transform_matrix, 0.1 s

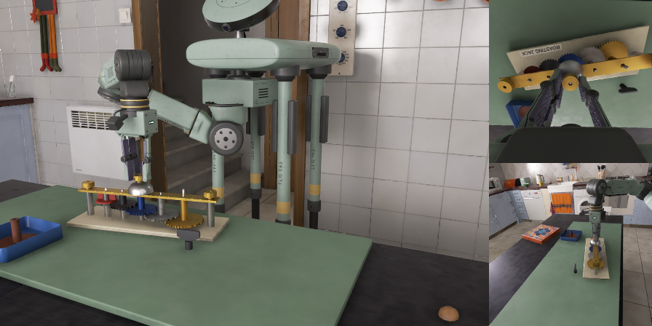R 629 54 142, 0 0 -100, -19 98 0, 28. Base. Camera 1258 811 395, -79 -57 -24, -58 81 0
matrix: -0.981 -0.195 0.000 0.629 -0.195 0.981 0.001 0.054 -0.001 0.001 -1.000 0.142; gripper: 0.028
base: 0.000 0.000 0.000

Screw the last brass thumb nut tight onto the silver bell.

matrix: -0.999 0.049 0.001 0.629 0.049 0.999 0.001 0.054 -0.001 0.001 -1.000 0.142; gripper: 0.018
